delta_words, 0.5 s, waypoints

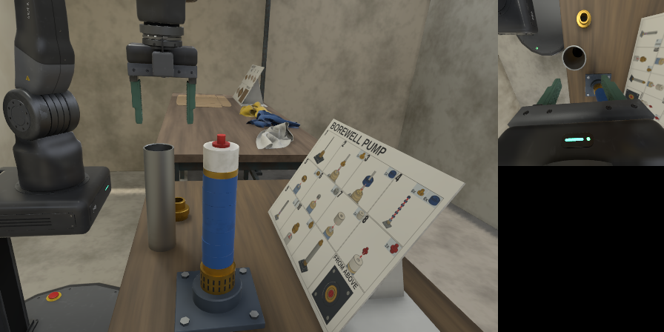R -146 117 575, -2 100 8, 97 0 24, 78. Base. Camera 1129, 2 33 94, 100 -6 0

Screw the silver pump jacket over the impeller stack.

R left 22 down 38 away 33 tipnear 5 ccw 3 tipright 1
